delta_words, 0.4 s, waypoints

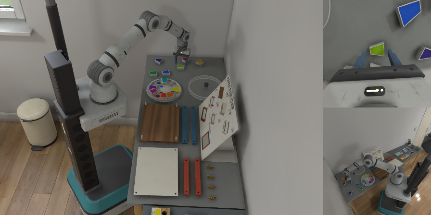R 150 1369 1877, 0 100 0, -97 0 25, 62. Base. Camera 1414, 1 69 72, 100 -1 0

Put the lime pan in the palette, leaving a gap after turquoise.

R right 1 down 23 near 1 B500500500
